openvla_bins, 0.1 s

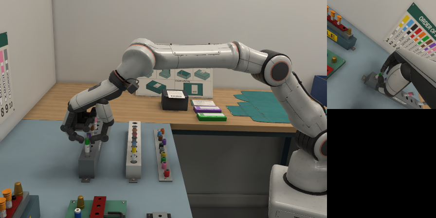R -220 98 930, -11 94 33, -99 -8 -10, 3, tips 24 49 155, 25 84 157, 9 61 105, -14 57 93, -30 55 85. Camera 514, 6 -94 -33

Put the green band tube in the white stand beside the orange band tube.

128 128 128 128 128 128 0 128 129 128 128 126 128 128 128 128 128 128 128 128 128 128
